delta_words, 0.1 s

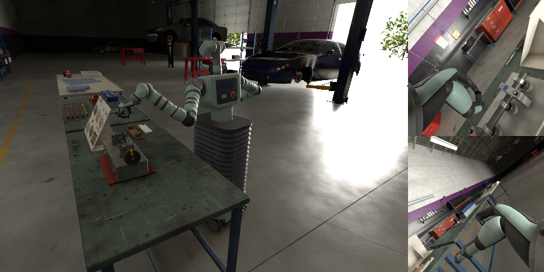R 57 517 2125, -85 5 -52, -53 -9 84, 81, tips 13 -10 103, 18 89 104, 3 90 105. L -440 397 1179, -19 98 -6, 94 20 29, 2, tips 15 -28 90, 16 -46 91, 6 -38 52. Base. Camera 666, 1 38 92, 100 -2 0

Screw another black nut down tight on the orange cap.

R right 0 tipaway 0 L right 27 down 23 near 48 tipaway 3 ccw 10 tipright 4 close 1t501495498i501505497m500500500 B500500500
